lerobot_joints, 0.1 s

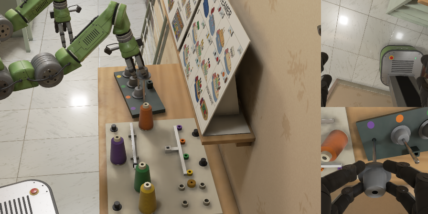R joints -6 6 69 52 49 -142 -17, 610 -173 195, 29 -8 -95, 26 97 0, 24, tips 18 -20 147, 18 20 147, -18 22 147, -18 -22 147. L joints 18 -33 96 54 70 -159 142, 427 309 127, 0 0 -100, 0 -100 0, 126, tips 18 74 147, 18 -74 147, -18 -74 147, -18 74 147. Torso joints 732. Base. Camera 123 -1537 1144, 31 73 -61, 92 -38 1
{"right_j1.pos": -5.5, "right_j2.pos": 6.3, "right_j3.pos": 68.7, "right_j4.pos": 51.7, "right_j5.pos": 49.0, "right_j6.pos": -142.0, "right_j7.pos": -17.1, "right_grip.pos": 19, "right_thumb_x.pos": 18.4, "right_thumb_y.pos": -19.8, "right_thumb_z.pos": 146.8, "right_index_x.pos": 18.4, "right_index_y.pos": 19.8, "right_index_z.pos": 146.6, "right_middle_x.pos": -18.4, "right_middle_y.pos": 22.2, "right_middle_z.pos": 146.9, "right_ring_x.pos": -18.4, "right_ring_y.pos": -22.1, "right_ring_z.pos": 147.0, "left_j1.pos": 17.9, "left_j2.pos": -33.4, "left_j3.pos": 96.5, "left_j4.pos": 53.8, "left_j5.pos": 69.9, "left_j6.pos": -159.2, "left_j7.pos": 141.9, "left_grip.pos": 100, "left_thumb_x.pos": 18.4, "left_thumb_y.pos": 74.0, "left_thumb_z.pos": 146.6, "left_index_x.pos": 18.4, "left_index_y.pos": -74.1, "left_index_z.pos": 146.5, "left_middle_x.pos": -18.4, "left_middle_y.pos": -74.1, "left_middle_z.pos": 146.5, "left_ring_x.pos": -18.4, "left_ring_y.pos": 74.1, "left_ring_z.pos": 146.5, "t1.pos": 732.2, "forward.pos": 0.0, "left.pos": 0.0, "turn_left.pos": 0.0}

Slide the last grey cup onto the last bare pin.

{"right_j1.pos": -5.6, "right_j2.pos": 6.1, "right_j3.pos": 67.8, "right_j4.pos": 52.3, "right_j5.pos": 48.2, "right_j6.pos": -141.0, "right_j7.pos": -17.8, "right_grip.pos": 19, "right_thumb_x.pos": 18.4, "right_thumb_y.pos": -19.9, "right_thumb_z.pos": 146.4, "right_index_x.pos": 18.4, "right_index_y.pos": 20.3, "right_index_z.pos": 146.4, "right_middle_x.pos": -18.4, "right_middle_y.pos": 1.7, "right_middle_z.pos": 139.9, "right_ring_x.pos": -18.4, "right_ring_y.pos": -1.2, "right_ring_z.pos": 139.5, "left_j1.pos": 17.9, "left_j2.pos": -33.4, "left_j3.pos": 96.4, "left_j4.pos": 53.8, "left_j5.pos": 69.9, "left_j6.pos": -159.2, "left_j7.pos": 141.9, "left_grip.pos": 100, "left_thumb_x.pos": 18.4, "left_thumb_y.pos": 74.0, "left_thumb_z.pos": 146.6, "left_index_x.pos": 18.4, "left_index_y.pos": -74.1, "left_index_z.pos": 146.5, "left_middle_x.pos": -18.4, "left_middle_y.pos": -74.1, "left_middle_z.pos": 146.5, "left_ring_x.pos": -18.4, "left_ring_y.pos": 74.1, "left_ring_z.pos": 146.5, "t1.pos": 732.2, "forward.pos": -0.1, "left.pos": -0.1, "turn_left.pos": 0.0}
